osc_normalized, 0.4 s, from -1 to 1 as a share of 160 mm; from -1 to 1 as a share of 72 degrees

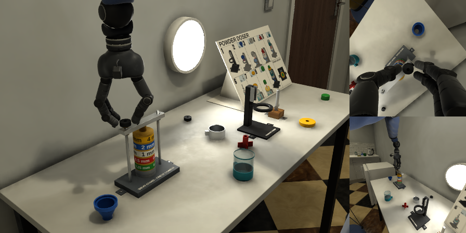R 742 87 215, 0 0 -100, 69 73 0, 30, tips 0 -27 176, 15 25 177, -15 26 178. Base. Camera -2 564 604, 69 -60 -41, -66 -75 -2

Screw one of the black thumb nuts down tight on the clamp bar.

[0.011, 0.000, -0.006, 0.002, 0.002, 0.585, 0.60, 0.000, 0.000, 0.000, 0.000, 0.002, 0.006, 0.000, 0.000, 0.000, 0.000, 0.000, 0.000]
